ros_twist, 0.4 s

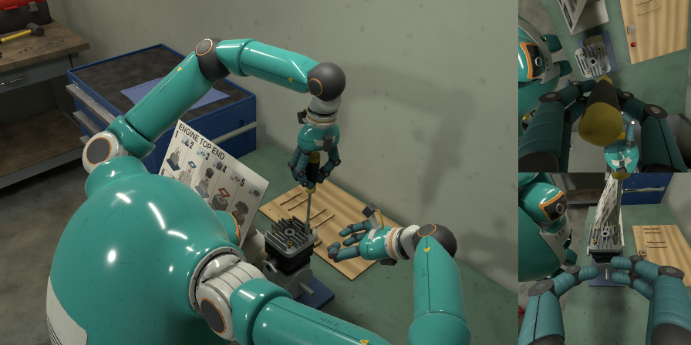R 319 -217 288, -7 83 -56, 100 7 -1, 16, tips 0 -17 129, 12 16 130, -12 16 131. L 341 -113 387, -1 4 -100, 94 -33 -2, 14, tips 0 16 145, 12 -19 145, -12 -13 146. Base. Camera -285 -659 1017, 52 61 -60, 76 -65 0

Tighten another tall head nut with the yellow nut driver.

right_twist: {linear: {x: 0.000, y: 0.000, z: 0.000}, angular: {x: 0.00, y: 0.00, z: 0.00}}
right_gripper: {position: 0.016}
right_thumb: {thumb_x: 0.000, thumb_y: 0.000, thumb_z: 0.000}
right_index: {index_x: 0.000, index_y: 0.000, index_z: 0.000}
right_middle: {middle_x: 0.000, middle_y: 0.000, middle_z: 0.000}
left_twist: {linear: {x: 0.000, y: 0.000, z: 0.000}, angular: {x: 0.01, y: -0.01, z: -0.13}}
left_gripper: {position: 0.000}
left_thumb: {thumb_x: 0.000, thumb_y: 0.000, thumb_z: 0.000}
left_index: {index_x: 0.000, index_y: 0.000, index_z: 0.000}
left_middle: {middle_x: 0.000, middle_y: 0.000, middle_z: 0.000}
cmd_vel: {linear: {x: 0.000, y: 0.000}, angular: {z: 0.000}}
